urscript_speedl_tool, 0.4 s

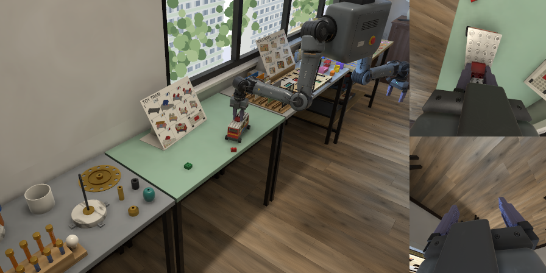R 1281 1003 2037, 0 100 0, 34 0 -94, 94. L 194 958 1673, 0 100 0, -91 0 42, 31. Base. Camera 1080, 0 54 84, 100 0 0

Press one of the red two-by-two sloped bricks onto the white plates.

speedl(in_tool([0.000, 0.000, 0.000, 0.00, 0.00, 0.00]), a=5) # right
rq_move(0) # right
speedl(in_tool([0.001, 0.003, -0.006, -0.01, 0.00, 0.00]), a=5) # left
rq_move(145) # left
set_base([0.000, 0.000, 0.000])
